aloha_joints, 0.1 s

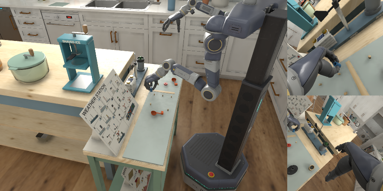R joints 41 74 -64 81 86 -68 -22, 584 -116 1118, 10 14 -98, 57 80 17, 96, tips 15 -12 123, 21 106 124, 4 106 125, -13 107 122, -28 104 102. L joints 31 -3 -25 104 -16 -67 24, 445 271 852, 0 0 -100, -88 -48 0, 10, tips 15 -34 123, 24 -59 125, 6 -59 125, -9 -41 58, -21 -40 53. Torso joints 658. Base. Camera -356 1167 1705, 56 -57 -61, -73 -69 -2
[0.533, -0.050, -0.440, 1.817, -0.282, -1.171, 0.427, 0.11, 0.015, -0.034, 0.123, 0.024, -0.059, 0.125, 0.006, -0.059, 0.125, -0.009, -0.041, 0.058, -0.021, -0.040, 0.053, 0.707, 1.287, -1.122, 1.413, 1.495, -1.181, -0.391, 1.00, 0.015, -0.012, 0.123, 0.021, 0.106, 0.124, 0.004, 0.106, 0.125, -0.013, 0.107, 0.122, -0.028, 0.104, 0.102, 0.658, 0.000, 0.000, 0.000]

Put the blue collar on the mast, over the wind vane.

[0.501, 0.084, -0.463, 1.843, -0.231, -1.330, 0.440, 0.00, 0.016, -0.042, 0.121, 0.023, -0.055, 0.124, 0.006, -0.055, 0.123, -0.010, -0.042, 0.057, -0.021, -0.041, 0.052, 0.706, 1.287, -1.122, 1.411, 1.496, -1.181, -0.392, 1.00, 0.015, -0.012, 0.123, 0.021, 0.106, 0.124, 0.004, 0.106, 0.125, -0.013, 0.107, 0.122, -0.028, 0.104, 0.102, 0.658, 0.000, 0.000, 0.000]
